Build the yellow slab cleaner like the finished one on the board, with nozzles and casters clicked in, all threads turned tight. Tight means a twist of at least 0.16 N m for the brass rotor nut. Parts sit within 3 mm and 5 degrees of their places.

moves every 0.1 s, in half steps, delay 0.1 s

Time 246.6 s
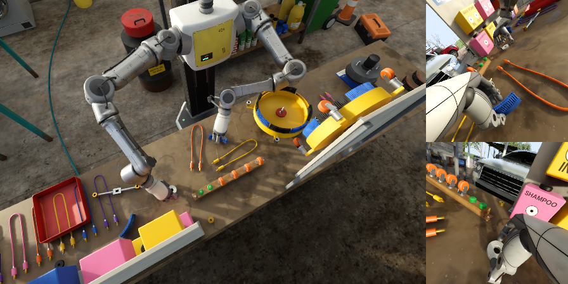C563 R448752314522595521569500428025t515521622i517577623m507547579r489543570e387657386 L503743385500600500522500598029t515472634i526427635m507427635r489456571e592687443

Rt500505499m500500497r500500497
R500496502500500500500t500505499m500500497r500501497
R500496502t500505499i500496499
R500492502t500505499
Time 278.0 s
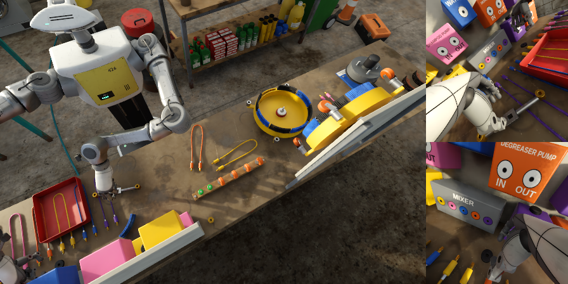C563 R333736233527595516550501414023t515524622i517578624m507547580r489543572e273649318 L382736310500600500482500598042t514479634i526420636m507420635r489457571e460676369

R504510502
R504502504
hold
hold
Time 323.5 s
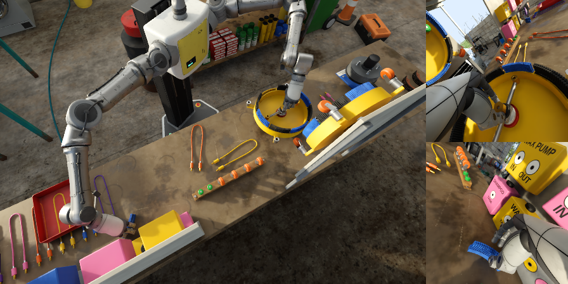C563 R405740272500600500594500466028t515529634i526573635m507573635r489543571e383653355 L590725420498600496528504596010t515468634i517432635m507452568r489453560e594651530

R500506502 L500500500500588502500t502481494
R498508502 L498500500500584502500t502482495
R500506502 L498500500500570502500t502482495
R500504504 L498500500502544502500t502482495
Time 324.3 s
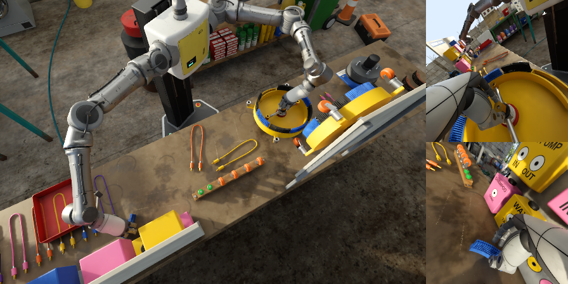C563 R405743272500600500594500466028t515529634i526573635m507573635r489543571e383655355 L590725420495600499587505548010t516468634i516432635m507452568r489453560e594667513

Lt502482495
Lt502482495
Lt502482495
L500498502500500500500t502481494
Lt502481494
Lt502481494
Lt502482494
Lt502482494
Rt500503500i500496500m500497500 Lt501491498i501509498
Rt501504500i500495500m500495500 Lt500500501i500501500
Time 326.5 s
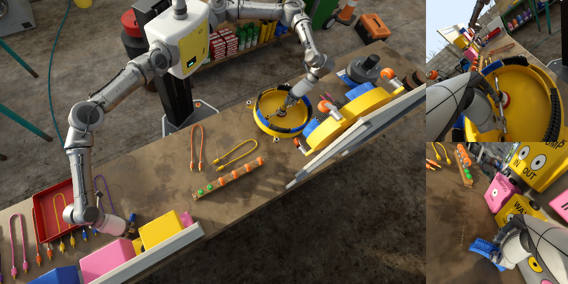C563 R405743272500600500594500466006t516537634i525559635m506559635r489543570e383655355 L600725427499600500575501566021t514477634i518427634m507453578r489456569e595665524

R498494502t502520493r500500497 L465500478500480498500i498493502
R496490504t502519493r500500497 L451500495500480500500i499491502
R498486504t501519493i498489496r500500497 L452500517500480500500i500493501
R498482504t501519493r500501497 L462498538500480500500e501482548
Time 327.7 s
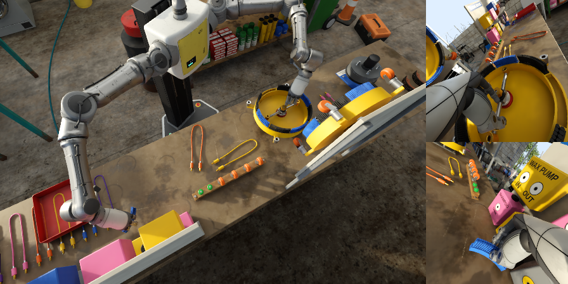C563 R412731279499600499598501482005t517538634i526559636m506559635r489546560e380646359 L597725429499600500541500591020t514477634i518429634m507453580r489456571e595659535

R580464588502452498500t501519493 L460500480500480498500i498492501e498480486
R582466590502450498500t501519493 L448498500500480498500i499491501
R584468589500450498500t500519493 L448498522500480500500i500496500
R586472591500450500500t500519493 L466500540500480500500i501501500
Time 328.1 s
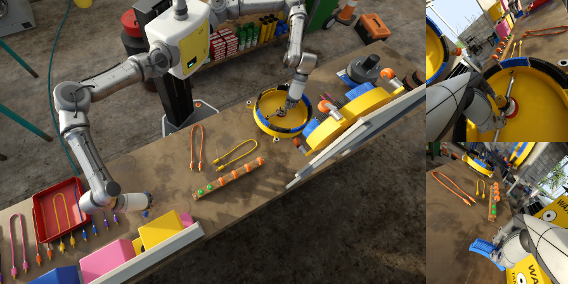C563 R430724295500600500599501516005t517538634i526559636m506559635r489547560e378640363 L592726423500600500527500596025t514477634i515418635m507453580r489456571e595655533

R588474591502450500500t500519493 L489500545500482502500i501505500
R590476589502452500500t500519493 L511502541500482502500i501508500
R592480588502452500500t500519493 L529502527500480500500i500510499
R590482589502450500500t500519493 L541502508500478500500i498509499
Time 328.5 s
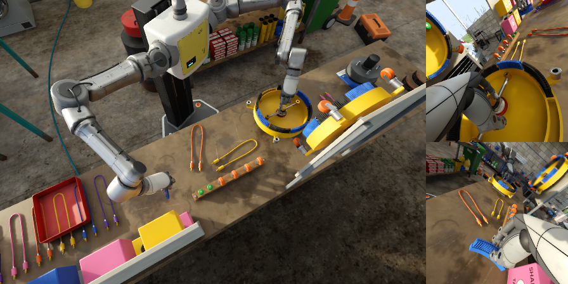C563 R448718313499600499586501551005t517538634i526559636m506559635r489547560e378639362 L587726430500600500514500599026t514477634i518416636m507453580r489456571e594654541

R590482589502450498500t500519493 L539500486500478500500
R590484587502452498500t500519493 L519502468500478500500e504506463
R586486585502452500500t500519493 L496500460500478500500i499494501
R584486587502452500500t500519493 L472498463500480500500i499492501
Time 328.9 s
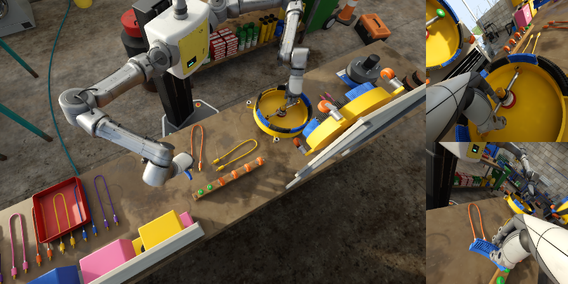C563 R468715332500600499562501578005t517538634i526559636m506559635r489547560e385645356 L595726429500600500499500600020t514477634i516429634m507453580r489456571e595655540

R584486589500452498500t500519493 L455498479500480500500i499491501
R584486589500452498500t499519493e592544458 L444498502500482500500i500496500
R585486591502450500500t499519493e608540460 L451498530500480500500i501501500
R589486593502450500500t499519493 L469500550500480500500i501505500
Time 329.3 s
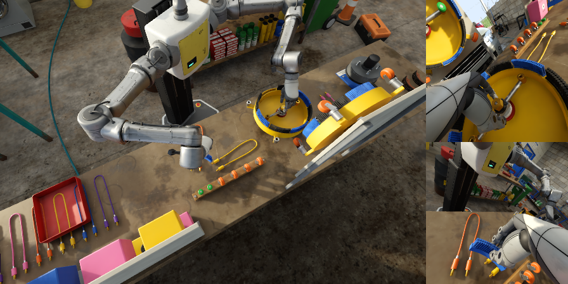C563 R487713350500600499530501595005t517538634i526559636m506559635r489547560e400653348 L588726424500600500485500599026t514477634i514416636m507453580r489456571e595658536

R591488593500452500500t499519493 L498500557500480500500i501508500
R590488591500454498500t499519493 L526500549500480500500i500509499
R588490587502454498500t499519493e638526495 L543500527500480500500
R584492585502452500500t499519493 L546500497500480500500i500501500e501498488
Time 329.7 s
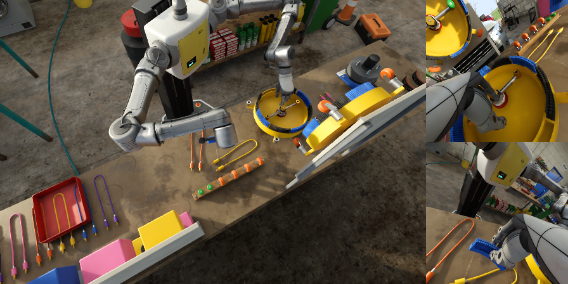C563 R504710366500600499498501600005t517538634i526559636m506559635r489547560e425662342 L585726432500600500472500596024t514477634i516421636m507453580r489456571e594659545

R577494578500456500500t499519493 L535498470500480500500i500499500e506504463
R566496569500462498500t499519493e617520521 L513496450500480500500e508510441
R550504555500470498500t499519493 L484500449500480500500
R535510540500478498500t499519493 L459498456500480498500
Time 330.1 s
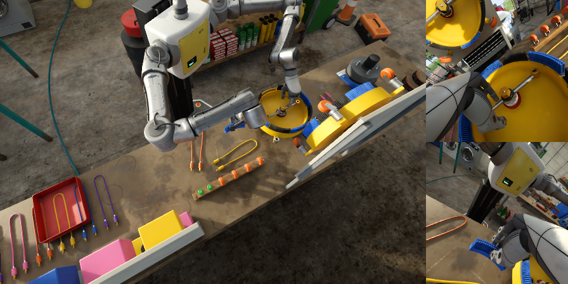C563 R524709385500600500462500593005t517538634i526559636m506559635r489547560e453664344 L594726428499600500457500590023t514477634i516422635m507453580r489456571e595660539

R521508524500486498500t498519493 L443496478500482498500
R507504511t498519493 L436496507500482500500
Rt498519493 L447498532500482500500i501506500
Rt498519493 L471498551500482500500i501511500
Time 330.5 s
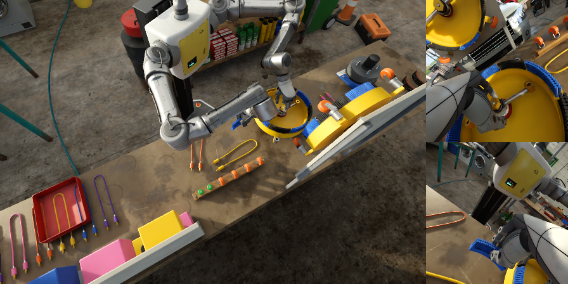C563 R530711391500600500452500588005t517538634i526559636m506559635r489547560e462667347 L584726423500600500445500583028t514477634i516413636m507453580r489456571e596663531

R498496502500500500500t498519493 L504500556500480500500i500511499e497496530
R500498504t498519493 L533502545500480500500
Rt498519493 L544500515500480500500i500499500
Rt498518493i498489495 L545498485502480500500
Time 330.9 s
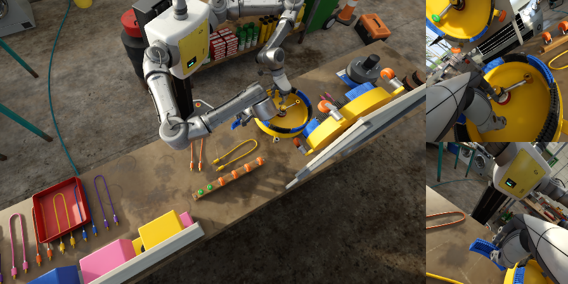C563 R529711391500600500452500588005t517538634i526559636m506559635r489547560e462668347 L584726433500600499434501575022t514477634i517425635m507453580r489456571e595663537

Rt498518493 L530498460502480500500
Rt498519493 L506498447500482500500
Rt498519493i497491496 L478498448500482498500
Rt498519493 L455498461500480498500e496504428
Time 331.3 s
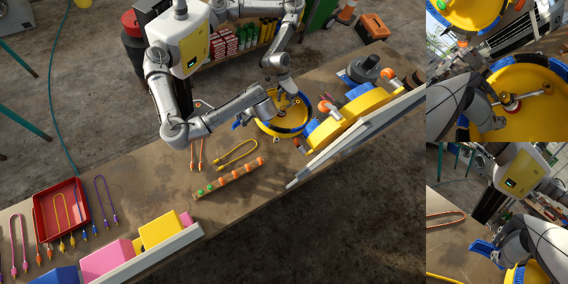C563 R529711391500600500452500588005t516538634i527558635m506559635r489547560e462668347 L590726426499600500423499564023t514477634i517422636m507453580r489456571e596664529

Rt498519493 L442498484500482498500
Rt498519493i497490496 L439498513500482500500
Rt497519493 L454496537500482500500i500511499
Rt497519493 L482498556502480500500i499513498
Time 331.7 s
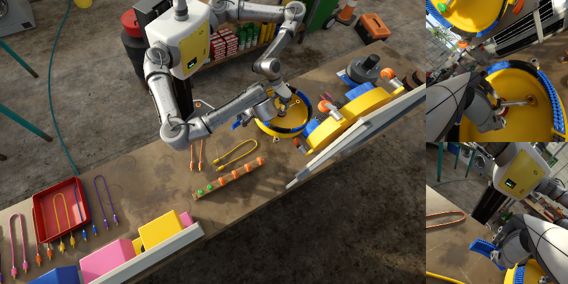C563 R529711390500600500452500588005t517538634i526559635m506559635r489547560e462668347 L580726421500600499415500553028t514477634i517413636m507453580r489456571e595665518

Rt497519493 L512500553500480500500i499505499
Rt497519494m500493497 L536500534500480502500i500499500
Rt497519494 L549500507502480502500
Rt497519493 L546500477502482500500e497496474
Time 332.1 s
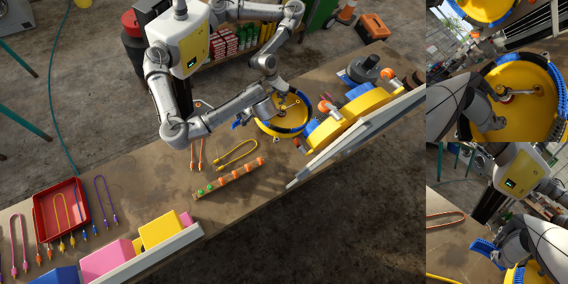C563 R529711391500600500452500588005t517538634i525559635m506559635r489547560e462668347 L582726431500600499408500540022t514477634i516424635m507453580r489456571e595666523

Rt497518493 L534498458500484498500
Rt497518493 L519498452500486498500
Rt496518493 L508498463
Rt496518493 L502496484500496498500
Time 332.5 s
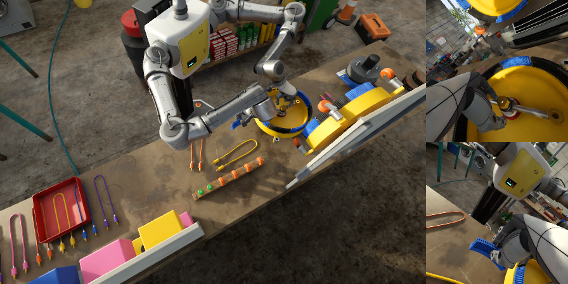C563 R529711391500600500452500588005t517538634i525559635m507559635r489547560e462668347 L590726423500600500404500528023t514477634i517422635m507453580r489456571e594665515

Rt496518493
Rt496518493
Rt496518493
Rt496518493
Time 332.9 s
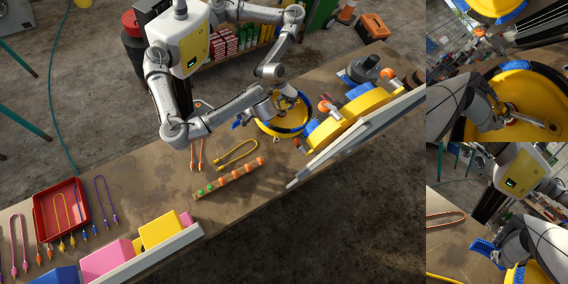C563 R529711391500600500452500588005t517538634i525559635m507559635r489547560e462667347 L590726421500600500404500527023t514477634i517422635m507453580r489456571e594666512

Rt496518493
R498498500t496518494 L498500500
Rt496518494
R498498500t495518494m499492496
Rt495518493i499490496
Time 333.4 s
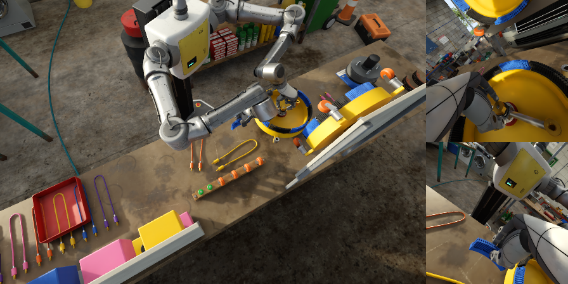C563 R529711391500600500452500588005t517538634i525559635m507559635r489547560e462667347 L590726420500600500404500527023t514477634i517422635m507453580r489456571e594666512

Rt495518493
Rt495518493 L498498502500494500500t501498500i500501500
Rt495518493 L498498502500466500500t501495500i500504500
Rt495518493e504504502 L500498500500436500500e485502439
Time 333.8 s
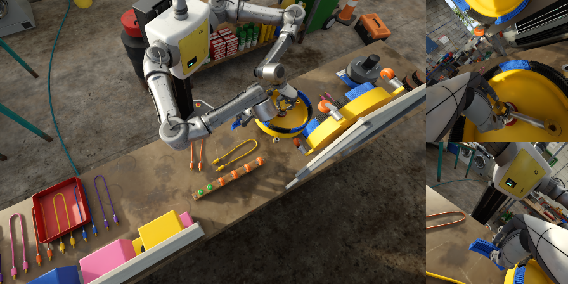C563 R529711390500600500452500588005t517538634i526559635m507559635r489547560e462668347 L590726420500600500403500525023t514476634i517422635m507453580r489456571e593666512

Rt495518494i497491497 L498498498500426500500t501495500i500504500e478476426
Rt495518494 L498496500500432500500t501496500i500504500e476450432
Rt495518493 L498494502500458500500t501496500i500504500e481454452
Rt495519493i498490496 L498492502502484500500t501496500i500504500
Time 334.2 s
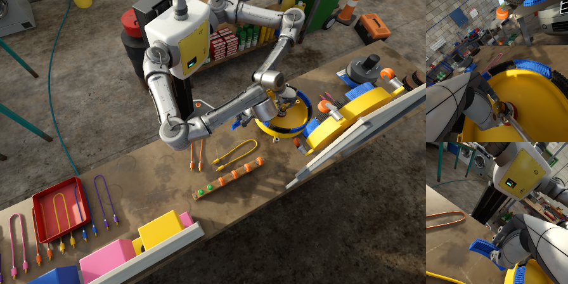C563 R529711390500600500452500588005t516538634i526559636m506559635r489547560e462668347 L590727420500600499403499478014t515470634i517427635m507453580r489456571e590661499

R498498504t495518493 Lt501496500i499500500
Rt495518493 L500498504500504500500t500501500i500501500e498490496
Rt495518493 L500498504500520500500t501484495i502518495m500500498r500500498e501480508
Rt495519493 L498498502500540500500t504466486i506534486m500500496r500500497
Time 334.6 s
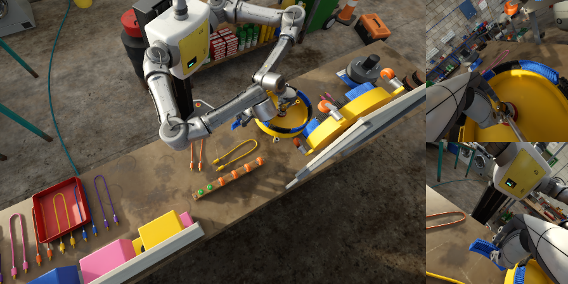C563 R529711390500600500452500588005t517538634i526559635m506559635r489547560e462668347 L590726420500600500404500471011t516468634i516428636m507453580r489456571e588657497

Rt494519493 L498498502498564500500t506454476i509544476r500500497
Rt494518493 L500498504498578500500t506456477m500500497r500500497
Rt494518493 L500496504498572500500t506456477i510545475m500500497r500500497
Rt494518493 L500496502500556500500t506456477m500500497r500500497
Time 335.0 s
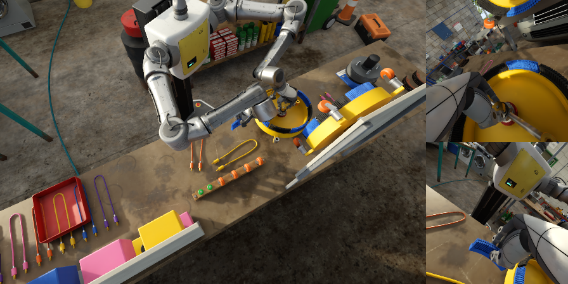C563 R529711390500600500452500588005t516538634i526559635m506559635r489547560e462668347 L590726420500600500401500513008t516465634i516430635m507453576r489456568e591655507

Rt494519493 L502496502500532500500t506457477m500500497r500500497
Rt494519494 L502496502498514500500t505458478i510547474m500500497r500499497
Rt494518494 Lt505458478i510548474m500500497r500499497
Rt494519493 L504496502t505459478m500500497r500499497
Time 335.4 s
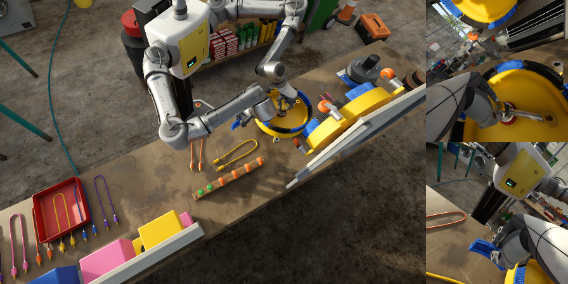C563 R529711390500600500452500588005t516538634i526558635m506559635r489547560e462668347 L589726420500600500407500538008t516464633i516427635m507453572r489456564e593655513

Rt494519493 L500498502500500500500t505459478m500500497
Rt494519493 Lt505459478m500499498r500499498
Rt494518493 Lt504459478i510549473m500499498r500498499
Rt494518493 Lt504460479
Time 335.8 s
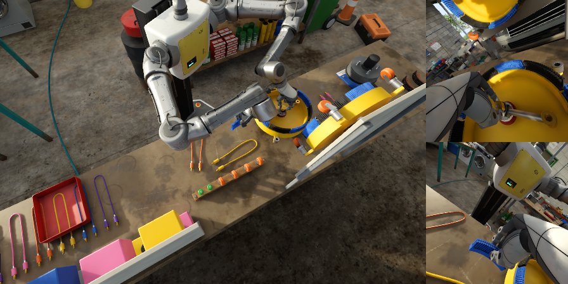C563 R529711390500600500452500588005t516538634i526558635m506559635r489547560e462668347 L589726420500600500407500536008t516463633i516427635m507452568r489454561e593655513

Rt494518493 Lt503465483i508543479
Rt494518493 Lt501484495i503520495r500501500
Rt494518493 Lt500501500i500500501m500500501
Rt494518493 L500498504i500499500
Rt494518494
Rt494518494 Lt500500499i500500499
